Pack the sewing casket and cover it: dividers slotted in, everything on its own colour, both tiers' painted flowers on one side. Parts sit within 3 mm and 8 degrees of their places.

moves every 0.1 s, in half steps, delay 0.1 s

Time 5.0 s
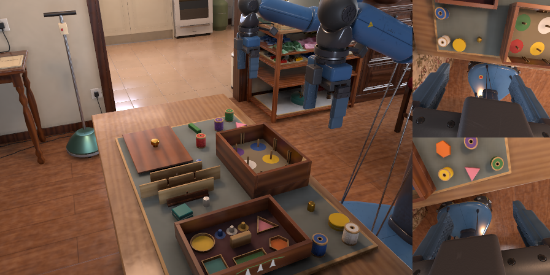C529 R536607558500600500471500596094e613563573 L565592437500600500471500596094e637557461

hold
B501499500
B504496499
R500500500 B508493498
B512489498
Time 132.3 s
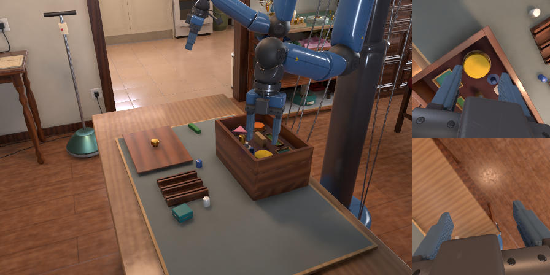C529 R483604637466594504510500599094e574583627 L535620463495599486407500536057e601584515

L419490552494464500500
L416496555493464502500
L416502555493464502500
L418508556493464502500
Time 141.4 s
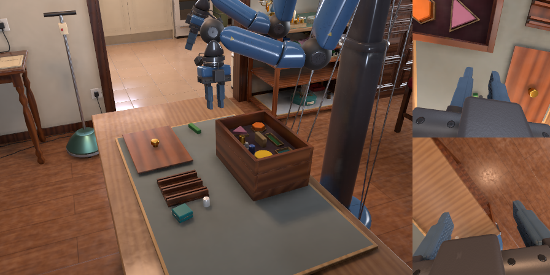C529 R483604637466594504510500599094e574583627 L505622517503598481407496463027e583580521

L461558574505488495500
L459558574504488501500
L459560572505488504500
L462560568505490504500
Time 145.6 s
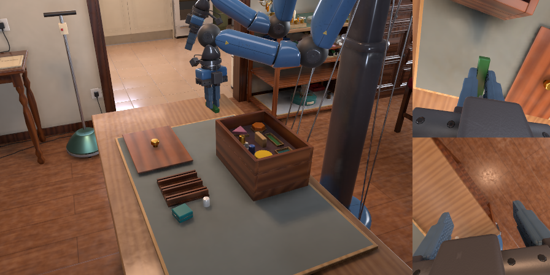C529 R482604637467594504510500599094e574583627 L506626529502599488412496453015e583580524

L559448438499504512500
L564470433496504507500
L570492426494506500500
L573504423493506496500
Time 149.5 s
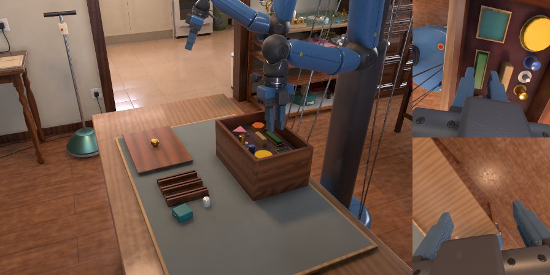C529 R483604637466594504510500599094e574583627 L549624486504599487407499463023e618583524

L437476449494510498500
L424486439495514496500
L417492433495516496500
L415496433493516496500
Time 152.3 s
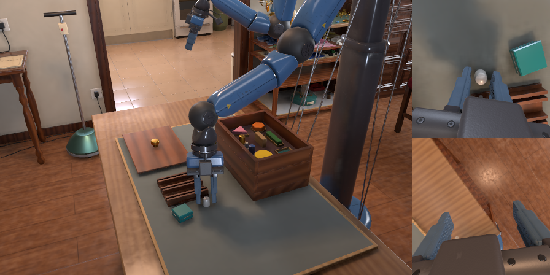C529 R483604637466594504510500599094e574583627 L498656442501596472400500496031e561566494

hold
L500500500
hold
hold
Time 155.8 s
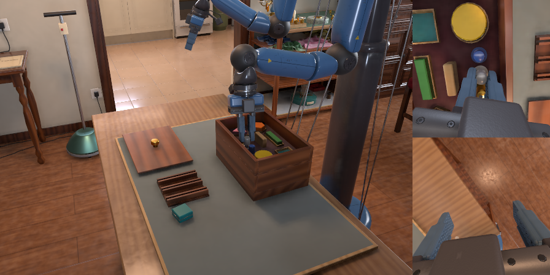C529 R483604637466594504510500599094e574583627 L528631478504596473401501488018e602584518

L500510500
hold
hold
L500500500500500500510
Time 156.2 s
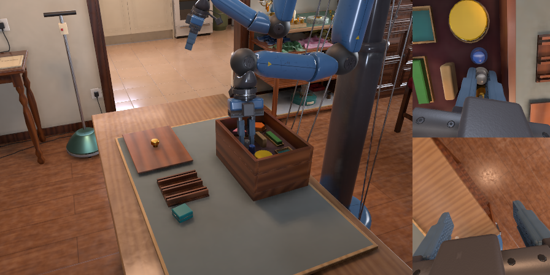C529 R483604637466594504510500599094e574583627 L528633478504596472401500488018e602584518

L500500500500500500508
hold
hold
hold
hold
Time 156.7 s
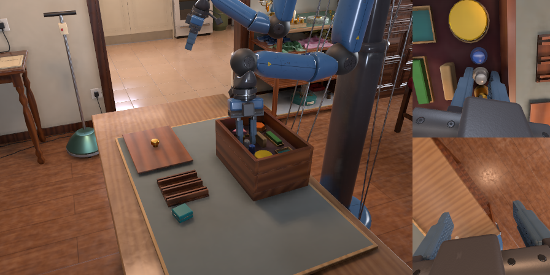C529 R483604637467594504510500599094e574583627 L528633478504596472401500488026e602584518

L500488500
L500470500
L499452498
L499438496498502499500
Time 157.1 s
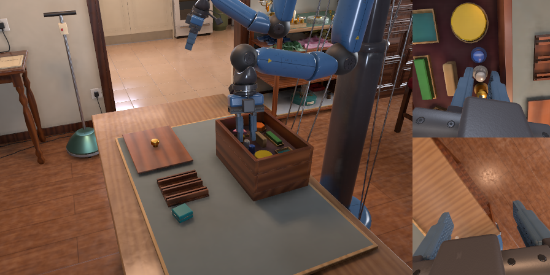C529 R483604637466594504510500599094e574583627 L528629478504596472401500488026e602584518

L488442484498510499526
L468462466498524499500
L449480446496536501500
L433492427494546500500
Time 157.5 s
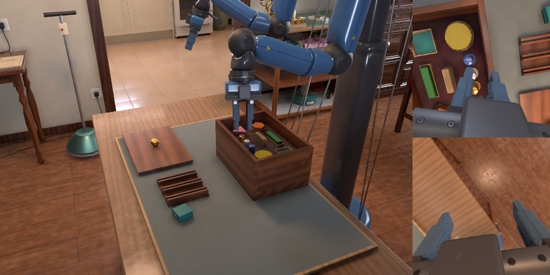C529 R483604637466594504510500599094e574583627 L523618473500596471400500501026e597583516

L425504421494552500500
L425516421493554502500
L426526423493552504500
L429536426495550505500
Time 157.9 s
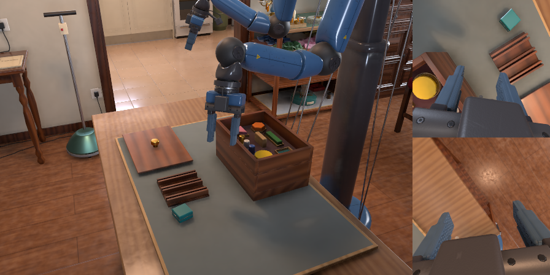C529 R482604636467594504510500599094e574583627 L507621456487594469408501540052e586581510

L433542429495550505500
L432546431495550505500
L438546439496544505500
L450542449496536505500
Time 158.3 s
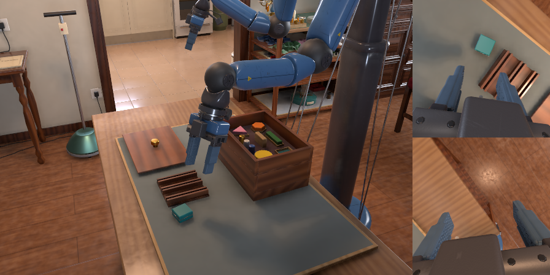C529 R483604637466594504510500599094e574583627 L491630440473593473429500571052e576576500

L463532463497528503500
L475520478499518502500
L487512488499510502500
hold
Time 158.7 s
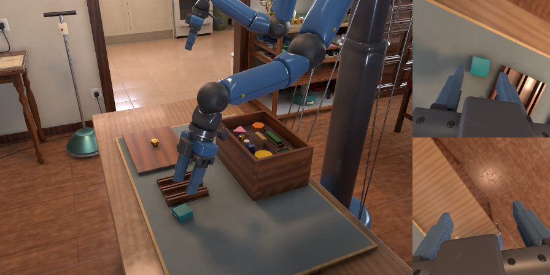C529 R482604636467594504510500599094e574583627 L484636432467592477444500583052e568570492

hold
hold
hold
R500504500 L500504500
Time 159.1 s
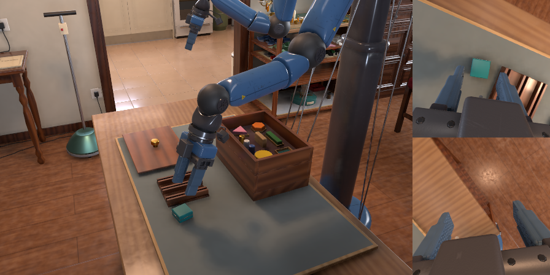C529 R483604637466594504510500599094e574583627 L484637432467592477444500583052e567569491

R500518500e502518501 L500518500e500518500
R502532501e500536500 L500532500e502536501
R502538501e500542500 L499538502e501544502
R500532500e500536500 L500532500e502536501
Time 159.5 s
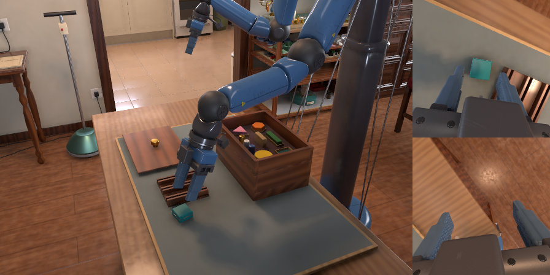C529 R483609637467594504510500599094e574587627 L484642432466591477444500583052e567573491

R498518499e500522500 L500520500e502522501
R500504500
hold
hold
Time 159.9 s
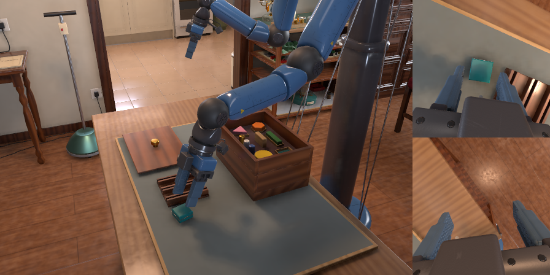C529 R483613636466594504510500599094e574592627 L483646432467592477444500583052e567578491

hold
hold
L493514496
L488528492
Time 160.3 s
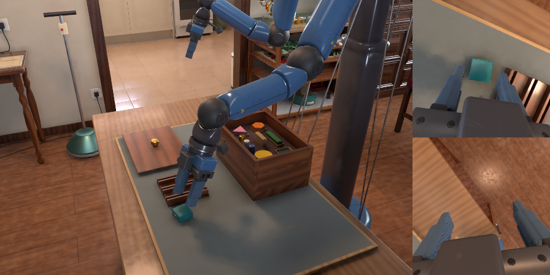C529 R483613637466594504510500599094e574592627 L483646432466591477444500583052e567578491

L488534492
L491534495
L494528498
L498520499
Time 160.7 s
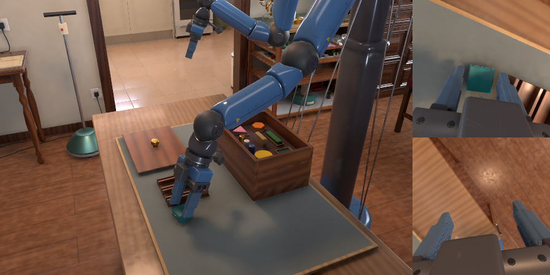C529 R483613636467594504510500599094e574592627 L481654430467592478444500583052e563574488

hold
hold
L500500500499500502483
L500500500
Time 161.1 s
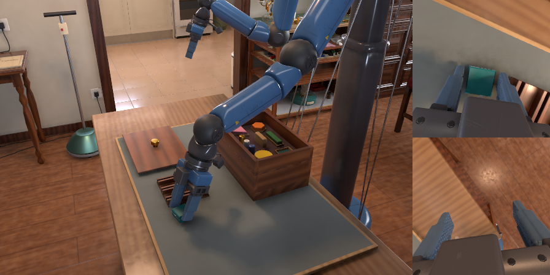C529 R483613637466594504510500599094e574592627 L481655430466591477444500583052e561572487

L500500500500500500500
hold
L500498500
hold
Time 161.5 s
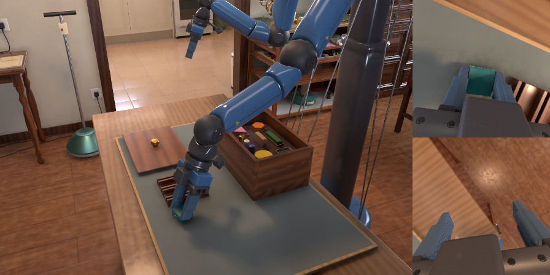C529 R483613637467594504510500599094e574592627 L481656430466591477444500583039e561572487

hold
L502500501500500500494
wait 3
L502478501
L506458502500496500500
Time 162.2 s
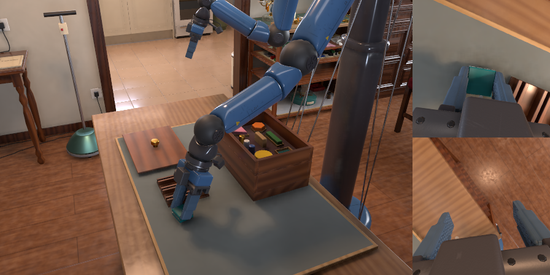C529 R483613637467594504510500599094e574592627 L481655431466591477444500583039e561573487

L524444511500486500500
L544432521500476500500
L560426529500470500500
L569426534500464500500
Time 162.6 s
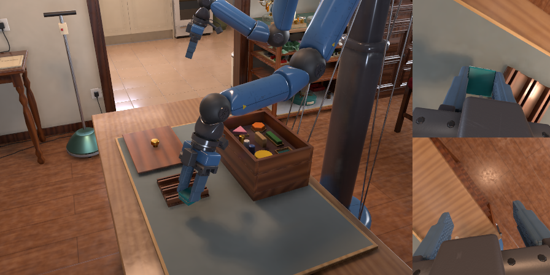C529 R483613636467594504510500599094e574592627 L488641434469591473434500575039e570580493

L576428534500460500500
L578428534501460498500
L577430536501460498500
L577434536501458498500
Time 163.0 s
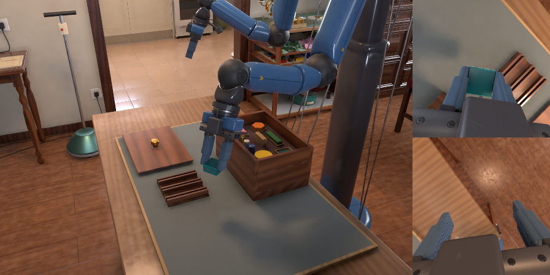C529 R483613637467594504510500599094e574592627 L504625441478591465415500553039e582587503

L582446540501456498500
L588460543500454500500
L593480545500450500500
L599500546501446498500
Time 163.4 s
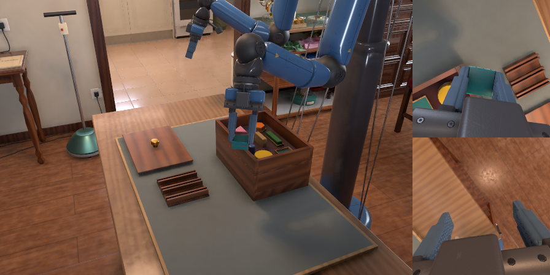C529 R483613637467594504510500599094e574592627 L523614450491591460402499521039e591591510

L601514549501446498500
L599522548500448500500
L588524543500454500500
L573522537501462498500
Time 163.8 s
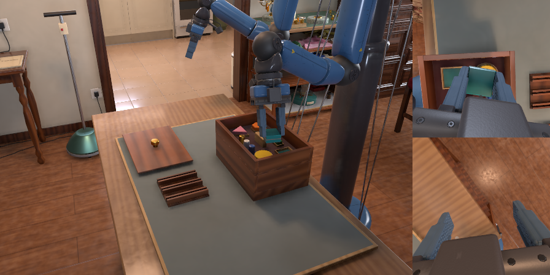C529 R483613637467594504510500599094e574592627 L545617461507591460402499481039e605593518

L553518527501474498500
L533512515500484500500
L516506509500490500500
hold
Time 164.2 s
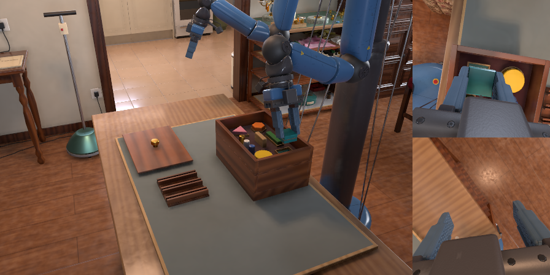C529 R483613637466594504510500599094e574592627 L555621466514591462407499464039e614593523

L500500500
hold
L500500500
L500512500
L502526501
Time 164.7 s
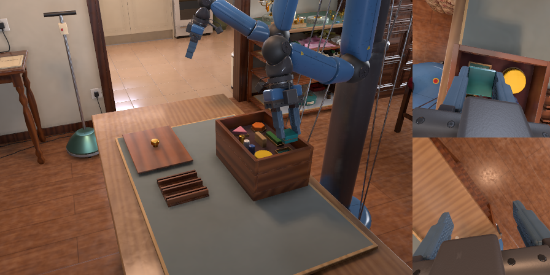C529 R483613637467594504510500599094e574592627 L555621466515591462407500463039e614593523

L502534499
L501538498
L500532500
L499524502
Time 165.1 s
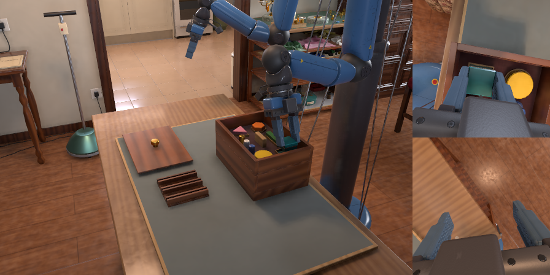C529 R483613637466594504510500599094e574592627 L556628466515591462407500463039e616592524

L499518502
L500514500
hold
hold
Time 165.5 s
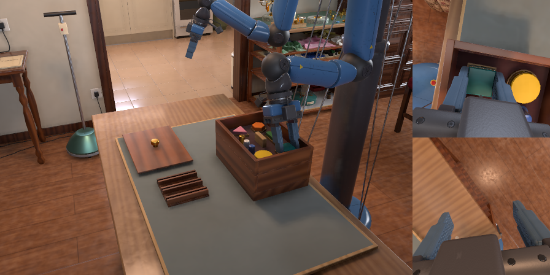C529 R483613636466594504510500599094e574592627 L556632466515591462407500463039e617592524

L500500500500500500510
L500500500500500500508
hold
hold
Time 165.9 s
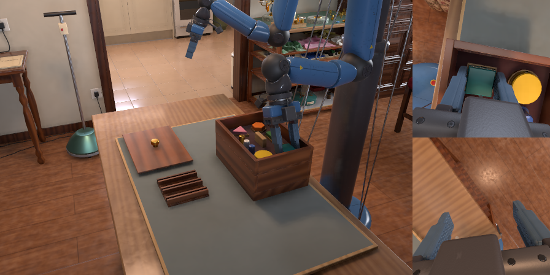C529 R483613637466594504510500599094e574592627 L555633466515591462407500463049e617592524

hold
L500484500
L499464502
L498448501
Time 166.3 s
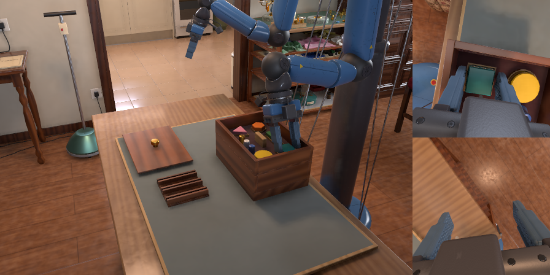C529 R483613637466594504510500599094e574592627 L555630466515591462407500463047e617592524

L493440504499502502493
L470448512499512502500
L445468524498520501500
L423480537498528501500
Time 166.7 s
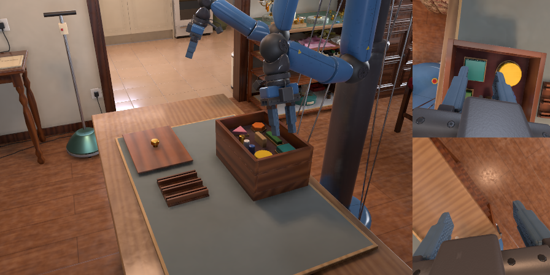C529 R483613637466594504510500599094e574592627 L551619468511591460405498469040e613593522

L410486546500534500500
L404490548502538499500
L401494549502538499500
L401496549502538499500
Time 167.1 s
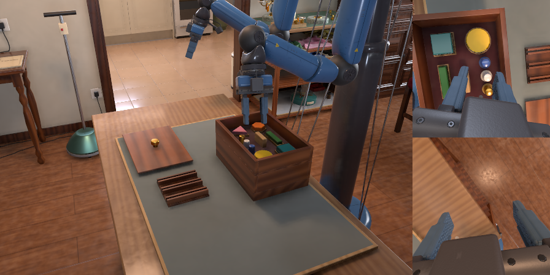C529 R483613637466594504510500599094e574592627 L530616479501591459400499495040e604593519

L403498550501538498500
L403500550501538498500
L403502550502538501500
L405514550502536501500
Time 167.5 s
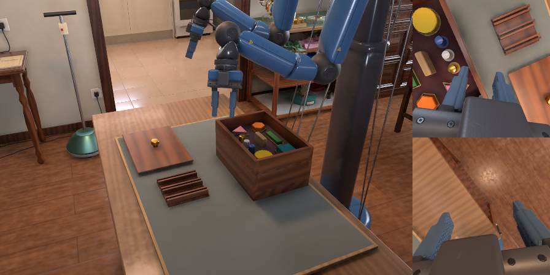C529 R483613637466594504510500599094e574592627 L509616490491591460403501524040e590591518

L405526548502536501500
L410538547501536502500
L415548545501534502500
L417554543502532501500
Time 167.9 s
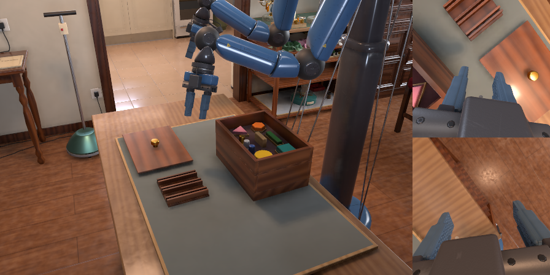C529 R483613637466594504510500599094e574592627 L488623501480591465413500549040e578588520

L417556543500532500500
L417556543499532502500
L422556542501530502500
L432550535501528502500
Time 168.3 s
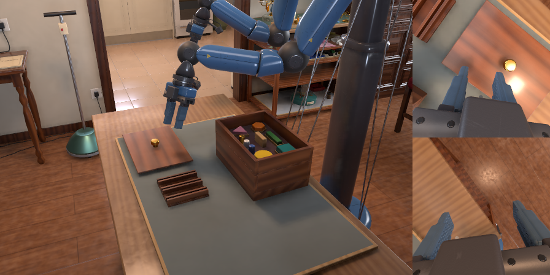C529 R483613637466594504510500599094e574592627 L469635511473591470428501569040e567583523

L444542530502524501500
L461530520502516501500
L476520512501510502500
L488510505
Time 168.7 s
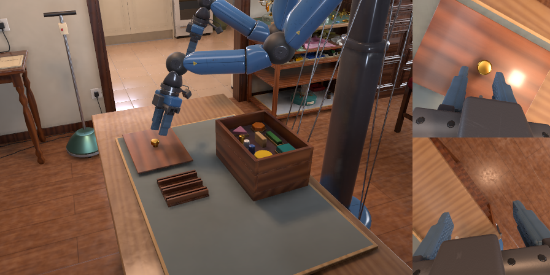C529 R483613637467594504510500599094e574592627 L458643517468592475439500579040e556576524

hold
L501500498500500500500
hold
hold
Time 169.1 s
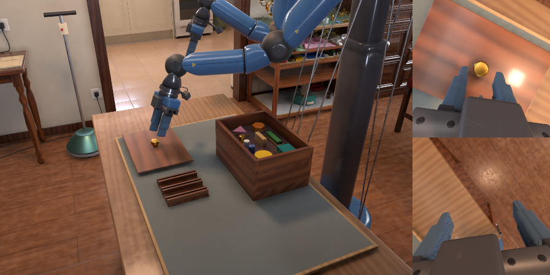C529 R483613637466594504510500599094e574592627 L457644517468591476440500580040e554575525

L495510496
L490524491
L488530490
L490532493500502500500
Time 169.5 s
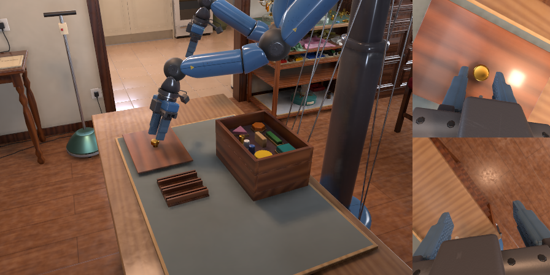C529 R483613637466594504510500599094e574592627 L456648516468591476440500580040e552574524

L495530496
L500520500
L502510501
hold
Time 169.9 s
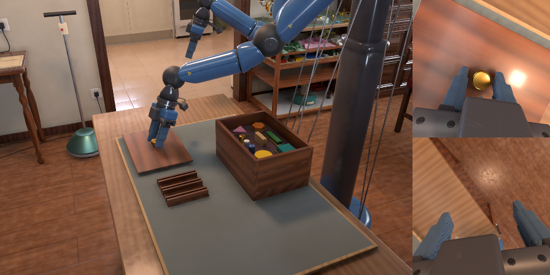C529 R483613637467594504510500599094e574592627 L455654515468592476441500581040e548570524

hold
L500498500500500500460
hold
hold
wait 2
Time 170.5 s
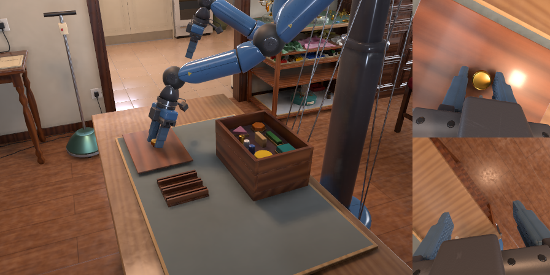C529 R483613637467594504510500599094e574592627 L455654515467591476441500581034e548570524

hold
hold
hold
L502480501
L505458497
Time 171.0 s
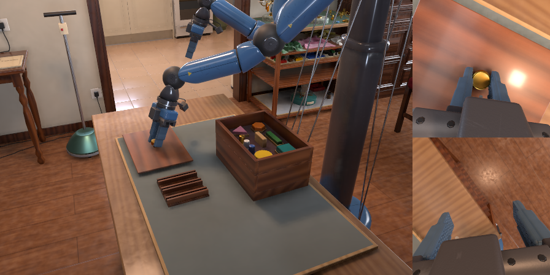C529 R483613637467594504510500599094e574592627 L455653515468592476441500581027e548570524

L517438492
L535426487
L549418482
L558414477
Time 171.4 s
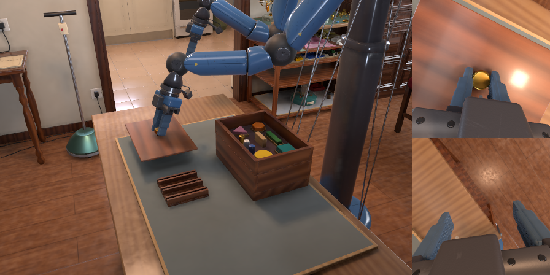C529 R482613637467594504510500599094e574592627 L460639513468592477441500581027e557577523

L563414474
L564414472
L566420471
L573428470
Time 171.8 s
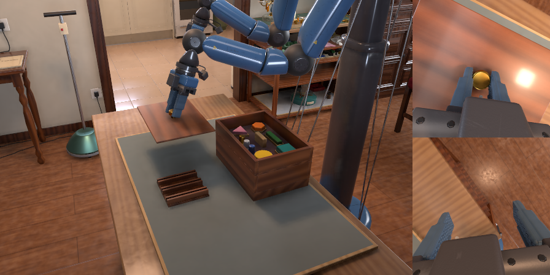C529 R483613637467594504510500599094e574592627 L474621507467592477441500581027e570585521

L584446467
L594472462
L599490459
L601498458
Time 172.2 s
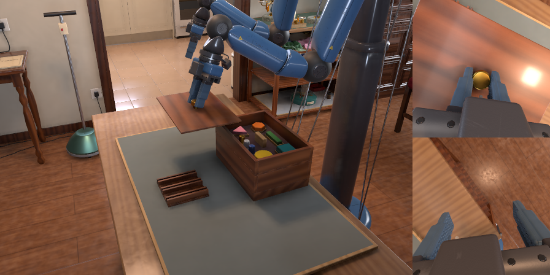C529 R483613637467594504510500599094e574592627 L493612500467592477441500581027e583589519

L603502458
L603506458
L601512460
L598516461
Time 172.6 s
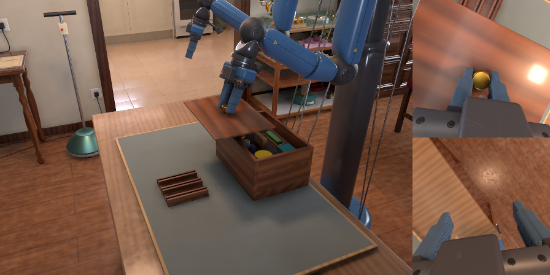C529 R483613636467594504510500599094e574592627 L516613491467592477441500581027e604593519

L591516465
L577516470
L556514478
L537508487
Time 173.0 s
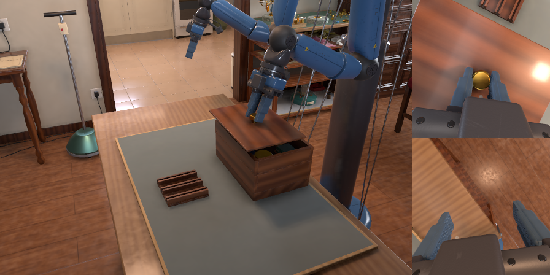C529 R483613636466594504510500599094e574592627 L535617483467591476441500581027e622592525

L519502493
hold
hold
L502500501
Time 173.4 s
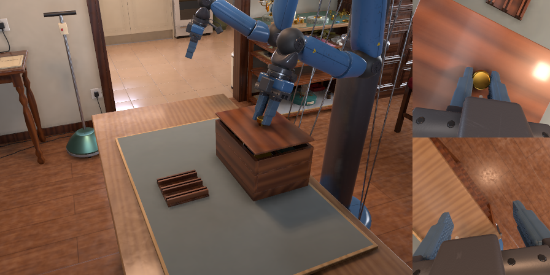C529 R483613637467594504510500599094e574592627 L538618482467591476441500581027e625591528

L502508501
L501514502
L501512502
L502510501
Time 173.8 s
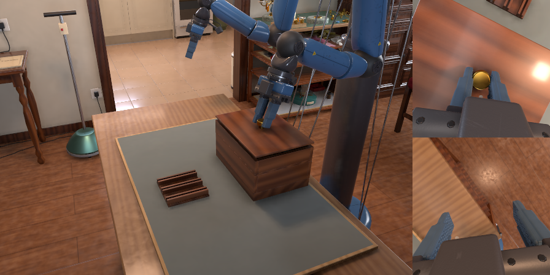C529 R483613636467594504510500599094e574592627 L538620482467592476441500581027e626591528

L500510500
L500508500
L502504501
hold
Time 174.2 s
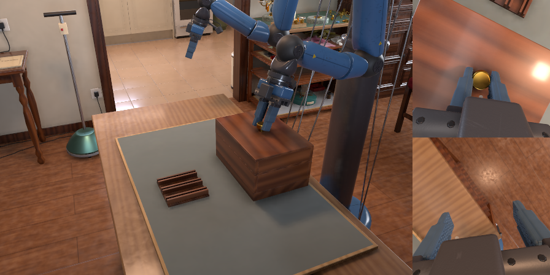C529 R483613637467594504510500599094e574592627 L538622482467591476441500581027e627590529

hold
L500498500500500500500
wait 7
L500500500500500500516
hold
hold
hold
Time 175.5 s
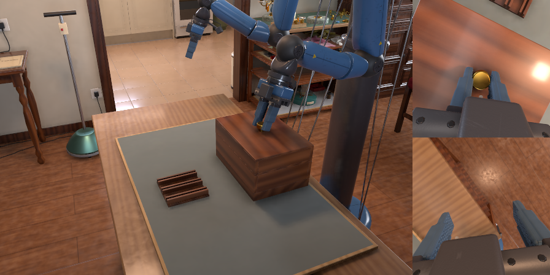C529 R483613637466594504510500599094e574592627 L538622482467591476441500581027e627590529

hold
hold
L502496501
L502482501
